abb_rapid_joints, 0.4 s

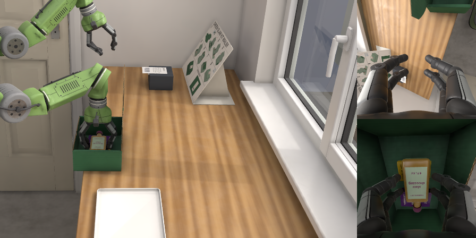R joints -32 3 50 46 42 -122 -100, 482 53 49, 0 0 -100, -100 10 0, 64, tips 18 -40 146, 18 40 146, -18 40 146, -18 -39 146. L joints 24 -17 88 60 64 -140 35, 526 352 293, 40 -1 -92, -92 -1 -40, 35, tips 18 25 146, 18 -25 147, -18 -26 146, -18 26 147. Torso joints 746. Base. Camera 424 -1465 954, 19 86 -47, 98 -18 7
T_ROB_R: MoveAbsJ [-32.0,2.8,50.0,45.7,42.0,-122.0,-100.2], vmax, fine, tool0;
T_ROB_R: g_MoveTo 63.5;
T_ROB_R: Set_thumb [18.3,-39.7,146.4];
T_ROB_R: Set_index [18.4,39.9,146.3];
T_ROB_R: Set_middle [-18.4,39.8,146.4];
T_ROB_R: Set_ring [-18.4,-39.4,146.4];
T_ROB_L: MoveAbsJ [24.4,-16.9,88.2,59.7,64.3,-139.9,35.1], vmax, fine, tool0;
T_ROB_L: g_MoveTo 34.7;
T_ROB_L: Set_thumb [18.1,25.2,146.4];
T_ROB_L: Set_index [18.4,-25.5,146.5];
T_ROB_L: Set_middle [-18.4,-25.6,146.3];
T_ROB_L: Set_ring [-18.4,25.5,146.8];
Set_torso [746.2];
Set_base [0.0,0.0,0.0];

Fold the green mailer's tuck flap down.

T_ROB_R: MoveAbsJ [-32.0,2.3,51.2,45.8,42.7,-123.2,-99.5], vmax, fine, tool0;
T_ROB_R: g_MoveTo 64.8;
T_ROB_R: Set_thumb [18.3,-40.2,146.4];
T_ROB_R: Set_index [18.4,40.6,146.3];
T_ROB_R: Set_middle [-18.4,40.6,146.3];
T_ROB_R: Set_ring [-18.4,-40.2,146.3];
T_ROB_L: g_MoveTo 34.5;
T_ROB_L: Set_thumb [18.1,25.3,146.4];
T_ROB_L: Set_index [18.4,-25.2,146.6];
T_ROB_L: Set_middle [-18.4,-25.9,146.4];
T_ROB_L: Set_ring [-18.4,26.2,146.3];
Set_base [0.1,0.0,0.0];
